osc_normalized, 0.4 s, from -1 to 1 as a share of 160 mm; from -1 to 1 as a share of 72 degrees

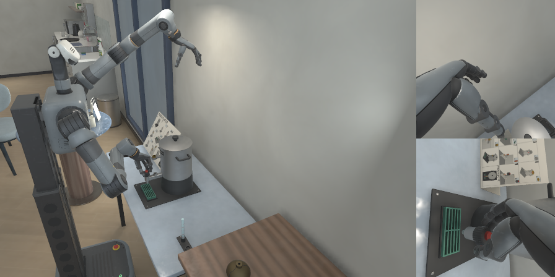R 380 16 162, 23 -39 -89, 61 77 -19, 45, tips 17 16 124, 26 78 125, 6 78 125, -13 40 67. L 631 -23 779, 0 0 -100, -100 0 0, 96, tips 17 13 122, 29 -106 123, 6 -107 125, -18 -107 121. Base. Camera 174 -1391 1115, 34 82 -46, 93 -38 2

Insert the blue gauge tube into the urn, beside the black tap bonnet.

[-0.010, 0.007, 0.024, 0.000, 0.000, 0.000, 0.07, 0.000, 0.000, 0.000, 0.000, -0.006, 0.000, 0.000, 0.000, 0.000, 0.000, 0.000, 0.000, 0.000, 0.000, 0.000, 0.000, 0.000, 0.000, -1.00, 0.000, 0.000, 0.000, 0.000, 0.000, 0.000, 0.000, 0.000, 0.000, 0.000, 0.000, 0.000, 0.000, 0.000, 0.001]
